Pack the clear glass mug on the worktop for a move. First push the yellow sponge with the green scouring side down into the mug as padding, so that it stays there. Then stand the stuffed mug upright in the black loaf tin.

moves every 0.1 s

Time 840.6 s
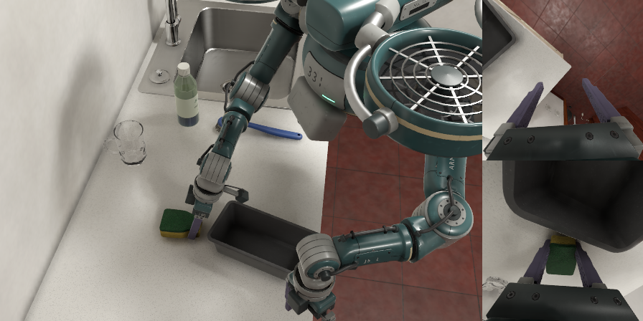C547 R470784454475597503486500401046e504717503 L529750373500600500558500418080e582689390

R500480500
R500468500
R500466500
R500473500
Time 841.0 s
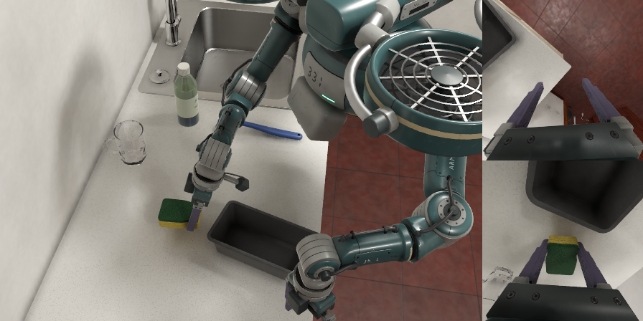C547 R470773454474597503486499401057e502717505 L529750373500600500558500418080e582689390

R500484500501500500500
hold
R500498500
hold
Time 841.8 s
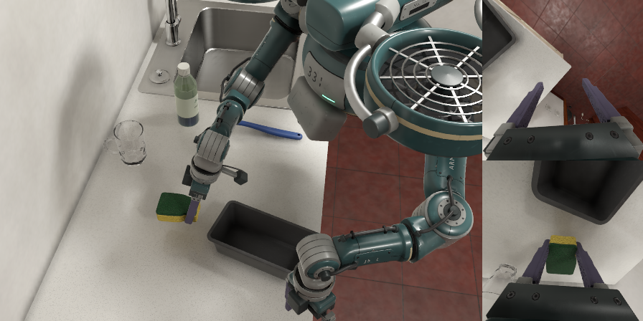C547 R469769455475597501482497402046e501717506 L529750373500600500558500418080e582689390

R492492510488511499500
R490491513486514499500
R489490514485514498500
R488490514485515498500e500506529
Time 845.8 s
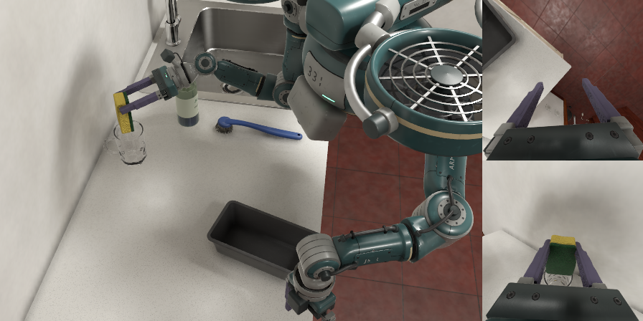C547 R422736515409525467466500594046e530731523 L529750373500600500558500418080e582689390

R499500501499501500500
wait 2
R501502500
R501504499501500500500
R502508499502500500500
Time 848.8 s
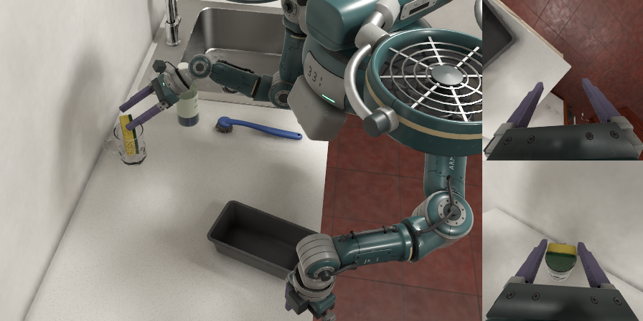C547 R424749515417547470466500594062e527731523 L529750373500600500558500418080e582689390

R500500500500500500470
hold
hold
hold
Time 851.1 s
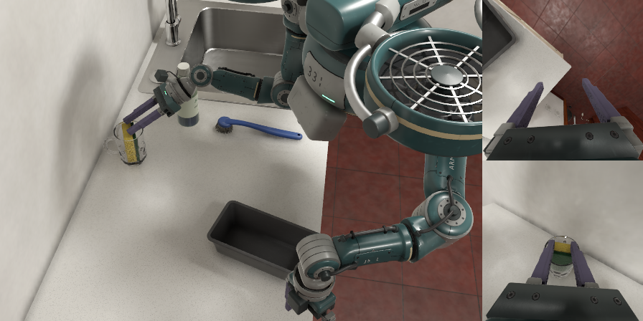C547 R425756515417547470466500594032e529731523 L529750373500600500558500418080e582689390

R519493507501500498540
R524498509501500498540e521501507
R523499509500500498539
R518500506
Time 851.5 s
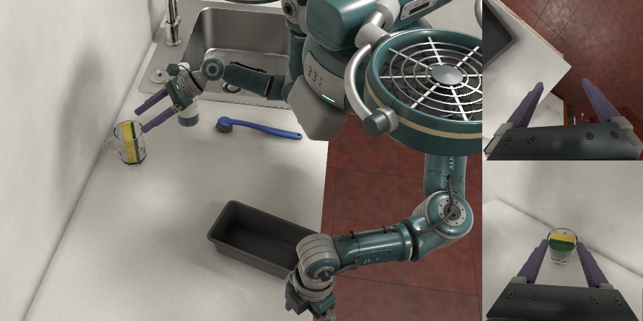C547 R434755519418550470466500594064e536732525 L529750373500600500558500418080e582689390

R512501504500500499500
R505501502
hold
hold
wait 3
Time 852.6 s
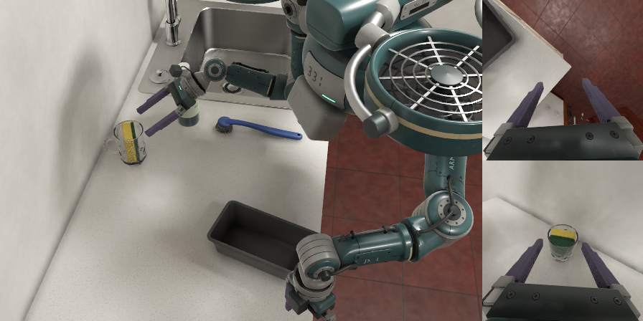C547 R434757519419550470466500594080e537732525 L529750373500600500558500418080e582689390

R484515495
R484513495
R485509495
R486506494
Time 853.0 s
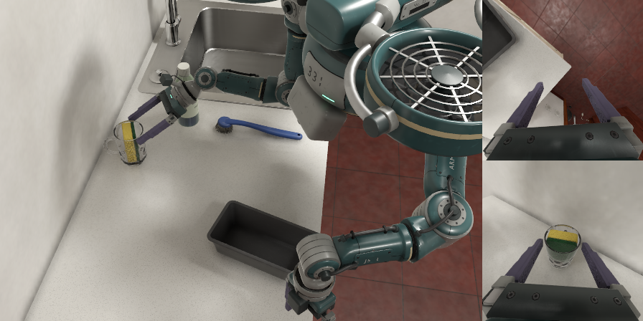C547 R427762517419550470466500594080e531732525 L529750373500600500558500418080e582689390

R487504495
R488504496
R491503497
R495502497
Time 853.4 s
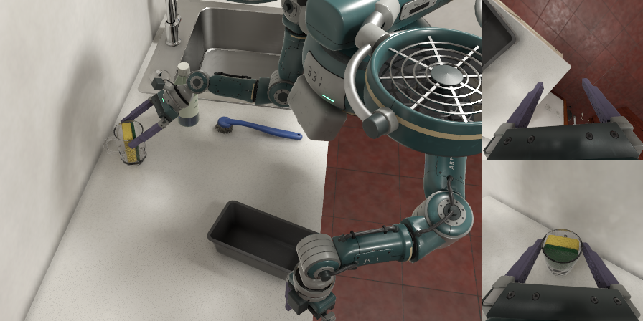C547 R423764515419550470466500594080e526731524 L529750373500600500558500418080e582689390

R498501499
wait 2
R500500500500500500460
R500500500500500500460
R500500500500500500460
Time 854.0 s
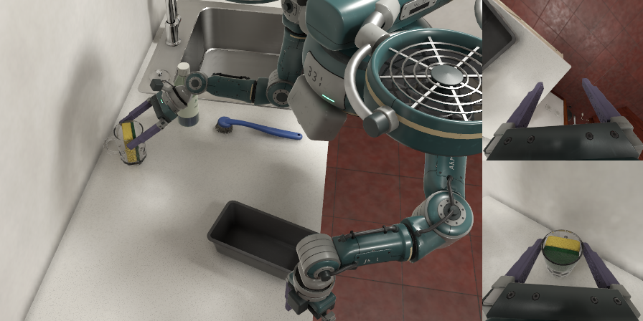C547 R422764515419550470466500594080e526731524 L529750373500600500558500418080e582689390

hold
R500500500500500500460
R500500500500500500490
R500498500500500500490
R500492500500500500490
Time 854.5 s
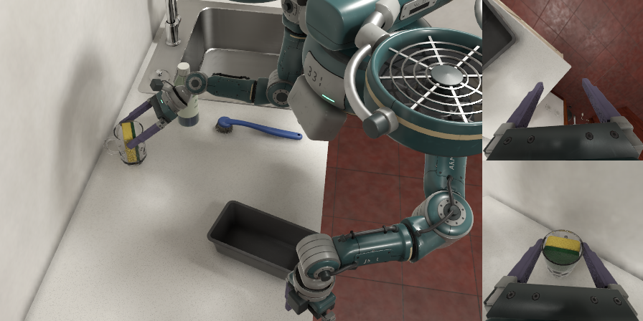C547 R422764515419550470466500594076e526731524 L529750373500600500558500418080e582689390

R500483500
R499468500
R499458500
R499461500
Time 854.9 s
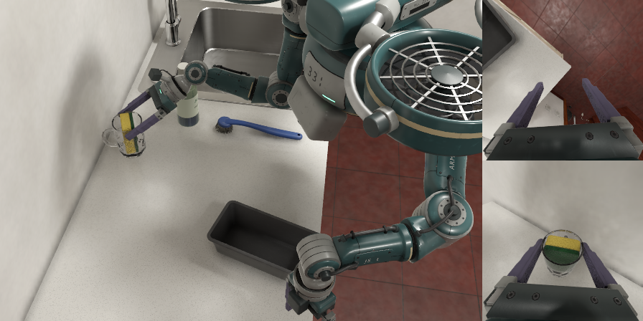C547 R422754515419551470466500594076e525731522 L529750373500600500558500418080e582689390

R499472500
R499485500
hold
hold
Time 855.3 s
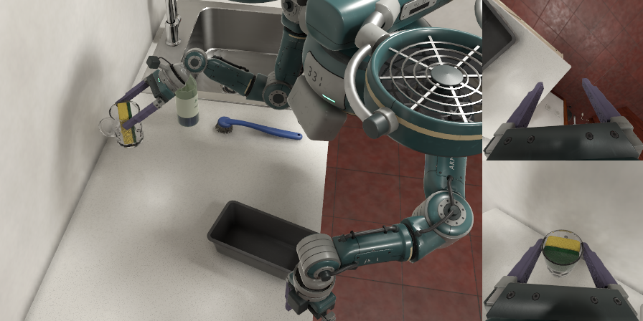C547 R422746515419550470466500594076e523730521 L529750373500600500558500418080e582689390

R500499500
hold
R502499498500499500500
R506499494500496500500e504502506
R513498486500491500500e507502509
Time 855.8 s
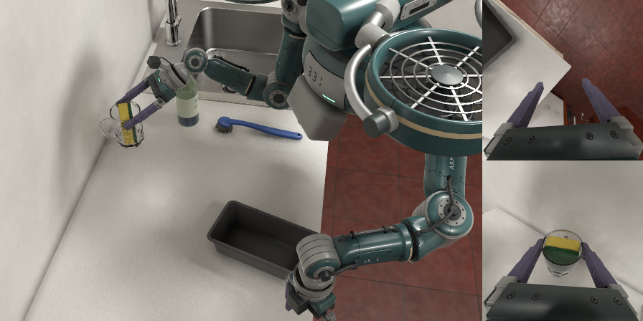C547 R423746514419550469464500593076e524731522 L529750373500600500558500418080e582689390

R521497478500486500500e511503512
R527495472500482501500
R530496469500479501500
R531496468499478500500
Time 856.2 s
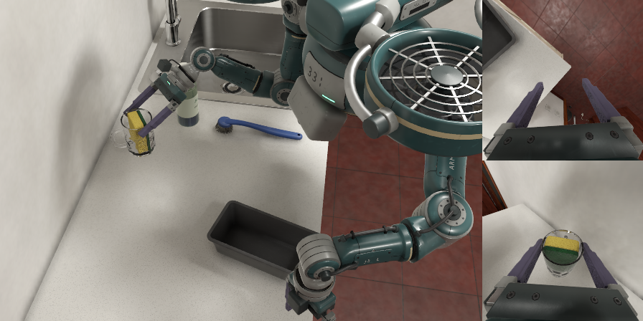C547 R433745504428550452444500583076e528732526 L529750373500600500558500418080e582689390

R532496467499479500500
R533495467500479500500
R533495468500478501500
R533495468500478501500
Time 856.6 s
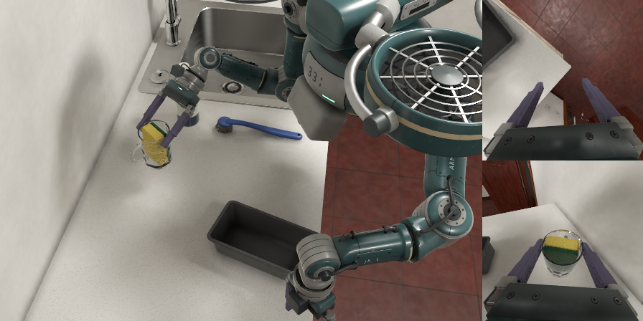C547 R446744491445550433423500564076e531732530 L529750373500600500558500418080e582689390

R533495469500478500500
R533495469500479500500
R533495470499479500500
R534496469499478500500
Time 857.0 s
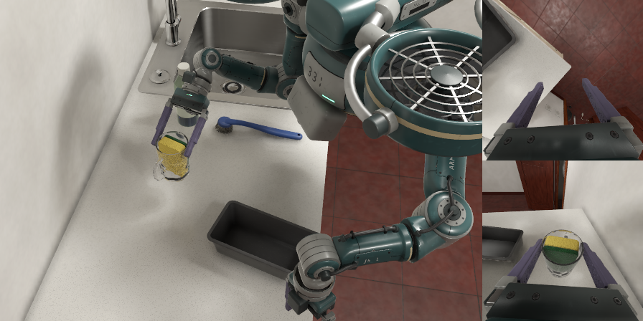C547 R459742478466550420408500539076e530732531 L529750373500600500558500418080e582689390

R534496470500478500500
R533495470500479500500
R533495471500479500500
R534495471499479500500
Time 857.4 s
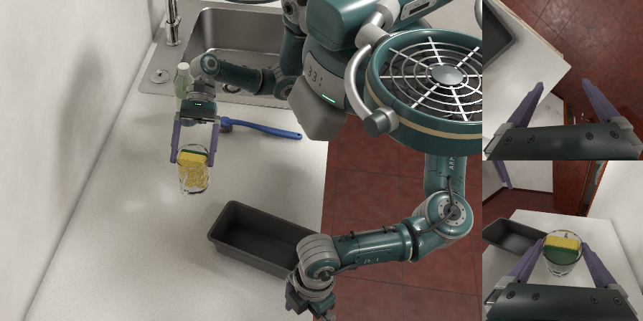C547 R472741466491550414401500511076e527731530 L529750373500600500558500418080e582689390

R534496472499478500500
R534497472499478500500
R533498472500479501500
R534500472500479501500
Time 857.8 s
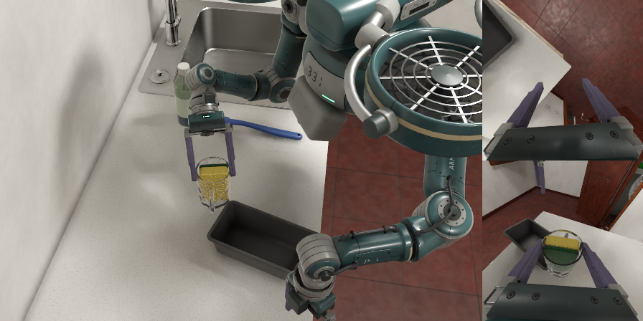C547 R485740455517550415402500481076e522731527 L529750373500600500558500418080e582689390

R534501473500479500500
R534502474500479500500
R533502474500479500500
R531502475500480500500
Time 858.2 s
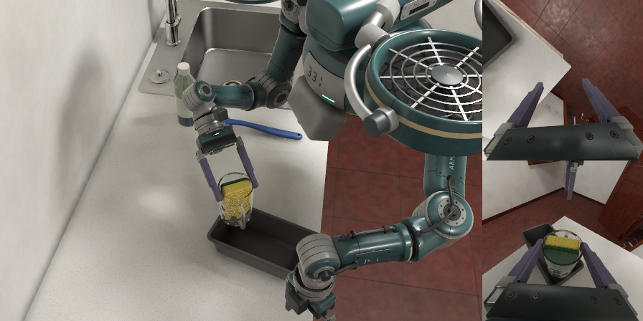C547 R499741444540550423411500454076e518729520 L529750373500600500558500418080e582689390

R528502478500482500500
R522501483499486500500
R515500489499491500500
R508500494500495500500
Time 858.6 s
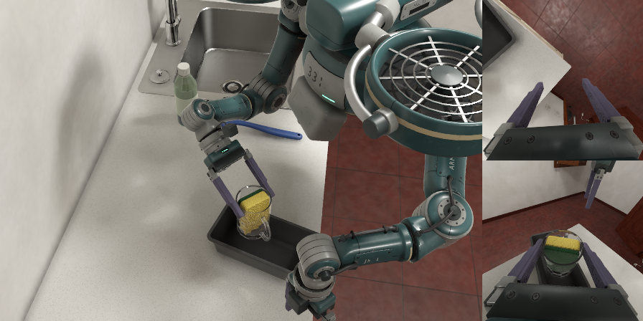C547 R508741437555550433423500437076e515727513 L529750373500600500558500418080e582689390

hold
hold
hold
R500504500
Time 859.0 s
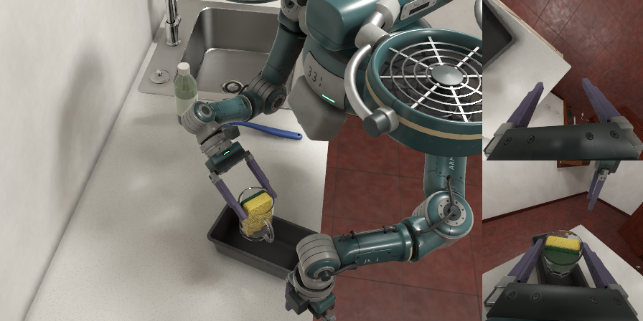C547 R509742436556550434424500435076e514726512 L529750373500600500558500418080e582689390

R500511500
R501522501
R501531501
R501536502
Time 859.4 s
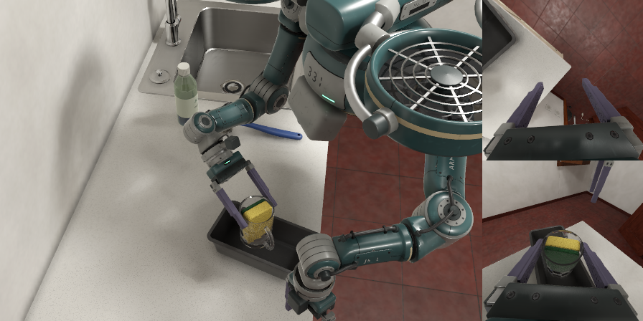C547 R509751436556550434424500435076e516727513 L529750373500600500558500418080e582689390

R501536501
R501529501
R501520501500500500500
R500511500
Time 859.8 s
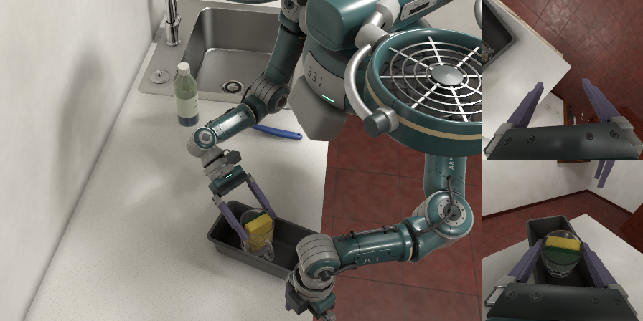C547 R510762437556550434424500435076e516727514 L529750373500600500558500418080e582689390

R499506500
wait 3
R500500500500500500510
hold
hold
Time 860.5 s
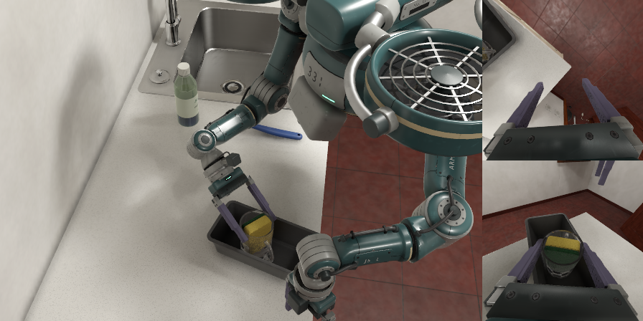C547 R510763437556550434424500435076e516727514 L529750373500600500558500418080e582689390

hold
hold
hold
R499500501
R497498503
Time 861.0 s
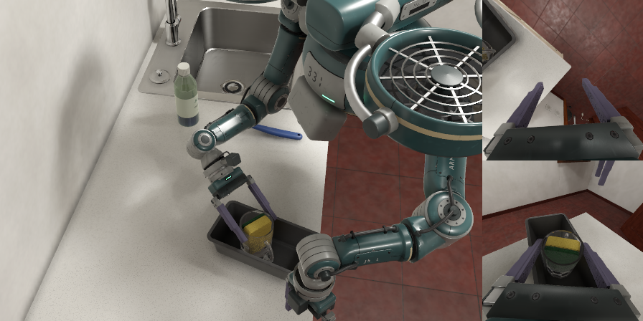C547 R509763437556550434424500435080e516727514 L529750373500600500558500418080e582689390

R494495507
R491492511
R488486515
R484479518
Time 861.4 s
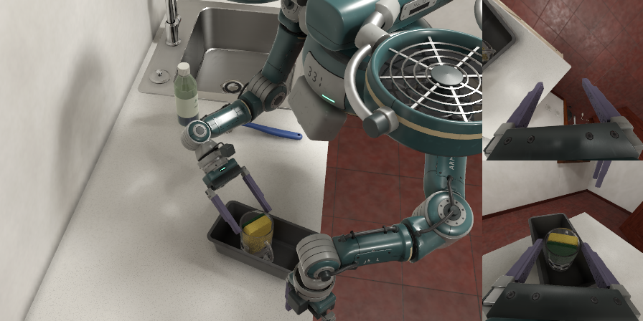C547 R506759442556550434424500435080e515727516 L529750373500600500558500418080e582689390

R483471519
R483466520
R485468517e485495512
R489477512e485495513
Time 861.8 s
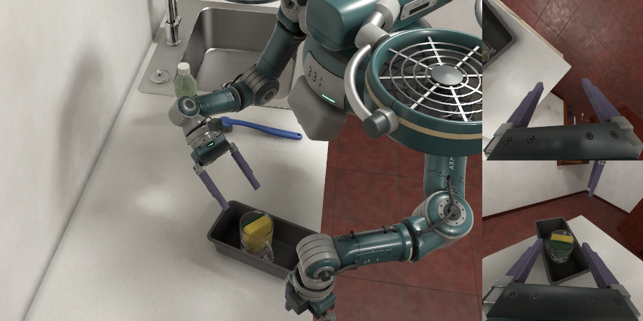C547 R499747449556550434424500435080e510726520 L529750373500600500558500418080e582689390

R494487507e489496510
R498494503e495498506
hold
hold
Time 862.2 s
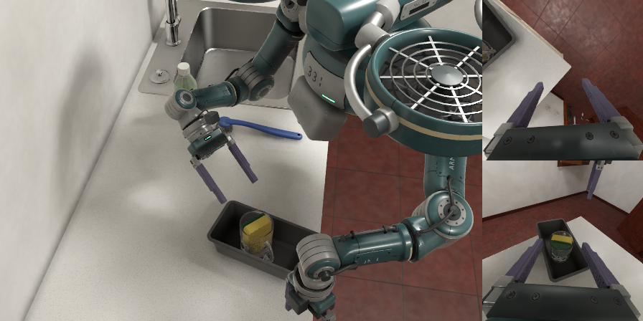C547 R498744450556550434424500435080e507725523 L529750373500600500558500418080e582689390

hold
hold
hold
hold
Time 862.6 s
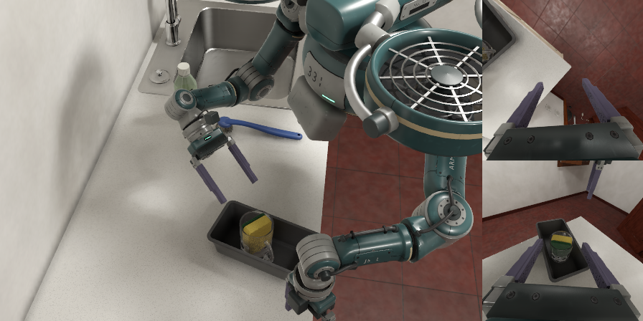C547 R498744450556550434424500435080e507725523 L529750373500600500558500418080e582689390

hold
hold
hold
hold
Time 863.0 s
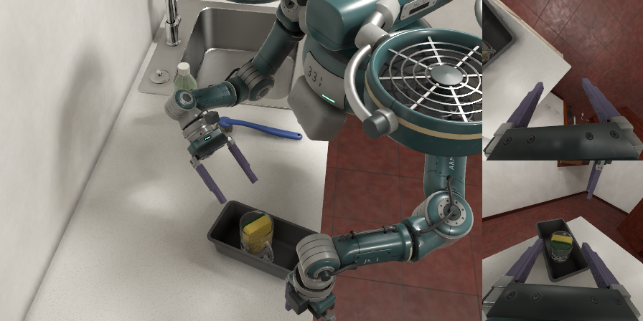C547 R498744450556550434424500435080e507725523 L529750373500600500558500418080e582689390

done
